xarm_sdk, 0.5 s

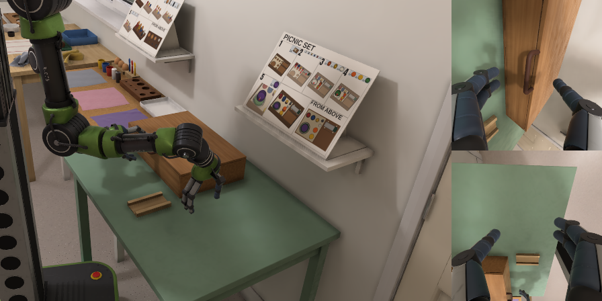R 484 -351 231, 0 0 -100, -90 -45 0, 89, tips 0 -53 146, 12 52 147, -12 52 147. L 348 186 124, 77 27 -58, 55 20 81, 88, tips 0 53 145, 12 -52 147, -12 -52 147. Base. Camera 193 -1399 1027, 27 83 -49, 96 -26 9
right.set_servo_cartesian([483.8, -351.3, 231.4, -179.9, 0.1, -63.5])
right.set_gripper_position(597)
right.move_thumb(0.0, -53.4, 145.8)
right.move_index(11.5, 52.2, 147.3)
right.move_middle(-11.5, 52.3, 147.2)
left.set_servo_cartesian([347.7, 186.3, 123.9, 125.5, 0.3, 109.2])
left.set_gripper_position(593)
left.move_thumb(0.0, 53.1, 145.4)
left.move_index(11.5, -52.1, 146.9)
left.move_middle(-11.5, -51.9, 147.3)
base.move(0.0, 0.0, 0.0)

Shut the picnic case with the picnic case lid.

right.set_servo_cartesian([483.7, -351.1, 231.6, -179.9, 0.0, -63.5])
right.set_gripper_position(672)
right.move_thumb(0.0, -59.1, 145.6)
right.move_index(11.5, 57.8, 146.2)
right.move_middle(-11.5, 57.6, 146.8)
left.set_servo_cartesian([317.2, 201.7, 191.8, 134.8, 0.1, 109.3])
left.set_gripper_position(673)
left.move_thumb(0.0, 58.9, 145.2)
left.move_index(11.5, -58.3, 146.6)
left.move_middle(-11.5, -58.0, 146.9)
base.move(-0.1, 0.2, 0.0)
